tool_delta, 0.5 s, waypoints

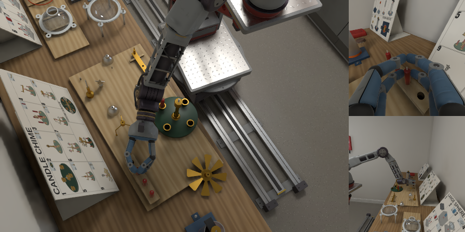R -38 1059 273, -12 28 -95, -99 2 13, 0, tips 18 -7 146, 18 6 146, -18 13 147, -18 -12 147. Base. Camera 1143, 7 92 39, 100 -7 0

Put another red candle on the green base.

R512500497t500502499i500497498m500493497r500508497 B500500500
